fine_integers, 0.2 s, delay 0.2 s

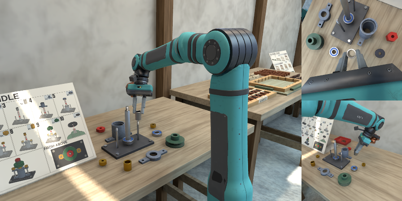R 586 8 100, -33 31 -89, 68 73 0, 26. Base. Camera -325 541 489, 80 -52 -31, -55 -84 0
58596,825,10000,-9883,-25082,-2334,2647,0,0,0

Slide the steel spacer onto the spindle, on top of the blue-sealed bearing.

53381,6008,20459,-15325,-22548,-3701,40,-4,8,0
